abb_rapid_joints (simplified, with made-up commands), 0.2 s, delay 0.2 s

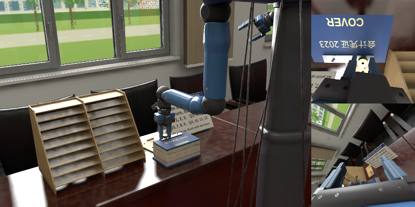R joints 4 32 121 50 -105 -150, 589 -87 1356, 49 70 -51, 25 -68 -69, 94. L joints 35 -6 99 0 -93 165, 341 397 883, 0 0 -100, -34 94 0, 34. Torso joints 825. Base. Camera -1108 517 1509, 95 -5 -30, -6 -100 -3
T_ROB_R: MoveAbsJ [4.0,32.4,121.1,49.8,-105.2,-149.9], v10, fine, tool0;
T_ROB_R: g_MoveTo 94.0;
T_ROB_L: MoveAbsJ [34.7,-6.1,99.4,-0.2,-93.2,165.0], v10, fine, tool0;
T_ROB_L: g_MoveTo 33.6;
Set_torso [825.5];
Set_base [0.0,0.0,0.0];

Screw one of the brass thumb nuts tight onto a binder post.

T_ROB_L: MoveAbsJ [34.7,-6.1,99.4,-0.2,-93.2,164.8], v10, fine, tool0;
T_ROB_L: g_MoveTo 18.5;
Set_base [0.1,-0.1,0.0];
